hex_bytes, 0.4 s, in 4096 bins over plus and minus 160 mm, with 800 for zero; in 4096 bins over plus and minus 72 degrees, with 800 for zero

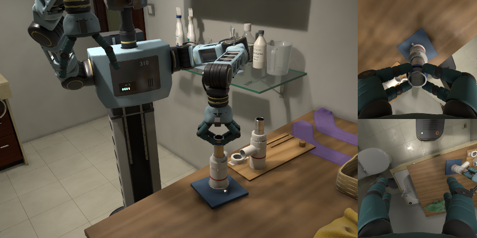R -239 213 775, 0 100 0, 93 0 36, 112, tips 19 -66 131, 19 66 131, -19 66 131, -19 -66 131. L 96 498 842, 1 100 -2, -99 1 15, 15, tips 19 15 109, 19 -16 110, -19 -16 110, -19 15 109. Base. Camera 680, -2 43 90, 100 6 0

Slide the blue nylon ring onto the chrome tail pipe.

80080080080080080000080080080080080080080080080080080080080080087C800800800FFF800800800800800800800800800800800800800800800
